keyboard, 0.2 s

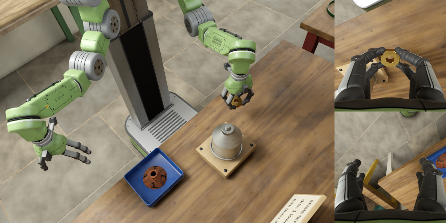R -454 785 387, 0 100 0, 100 0 9, 126, tips 18 -74 147, 18 74 147, -18 74 147, -18 -74 147. L 151 851 621, 0 100 0, 93 0 37, 19, tips 19 17 146, 18 -18 146, -18 -19 146, -18 19 146. Base. Camera 943, -11 81 57, 99 14 0

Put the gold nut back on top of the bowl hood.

L> a7 r21 s19 q8 x15
